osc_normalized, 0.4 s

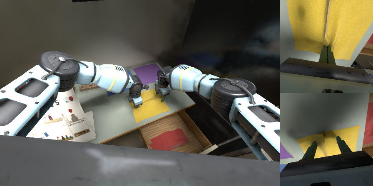R 590 -96 831, 0 0 -100, -88 -47 0, 64. L 501 67 823, -2 0 -100, -88 -47 2, 2. Base. Head 5 50. Camera 129 7 1407, 64 6 -77, 9 -100 0

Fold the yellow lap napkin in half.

[-0.003, 0.001, -0.054, 0.000, 0.000, 0.000, -0.17, 0.000, 0.000, 0.000, 0.000, 0.000, 0.000, 0.98, 0.000, 0.000, 0.000, 0.000, 0.000]
